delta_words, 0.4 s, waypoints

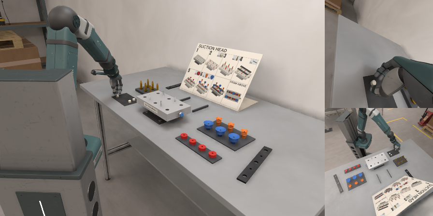R -261 482 1223, 0 100 0, 21 0 98, 25, tips 15 27 124, 23 67 125, 6 67 125. Base. Camera 511, 0 43 90, 100 1 0

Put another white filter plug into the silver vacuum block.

R right 1 down 10 tipaway 0 open 1t500500500i500500500m500500500 B500500500
